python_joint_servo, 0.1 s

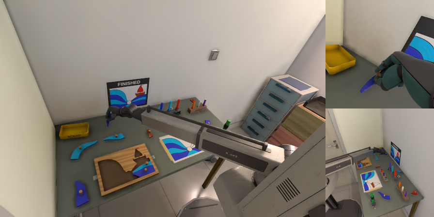R joints -49 80 301 -2 -25 28, 656 727 72, 4 43 -90, 87 44 25, 7, tips 16 37 122, 24 60 122, 6 58 123, -8 30 72, -17 30 64. Torso joints 640. Base. Camera -179 612 851, 75 -22 -62, -18 -97 14
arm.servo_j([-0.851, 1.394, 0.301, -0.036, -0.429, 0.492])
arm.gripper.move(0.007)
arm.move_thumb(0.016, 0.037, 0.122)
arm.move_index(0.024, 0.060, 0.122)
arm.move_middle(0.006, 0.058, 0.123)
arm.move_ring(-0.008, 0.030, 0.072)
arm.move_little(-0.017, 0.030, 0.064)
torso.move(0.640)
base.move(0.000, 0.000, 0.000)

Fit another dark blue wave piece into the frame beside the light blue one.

arm.servo_j([-0.850, 1.394, 0.302, -0.038, -0.428, 0.494])
arm.gripper.move(0.000)
arm.move_thumb(0.016, 0.042, 0.120)
arm.move_index(0.023, 0.059, 0.123)
arm.move_middle(0.006, 0.055, 0.122)
arm.move_ring(-0.008, 0.030, 0.071)
arm.move_little(-0.016, 0.030, 0.065)
base.move(-0.042, 0.000, 0.000)
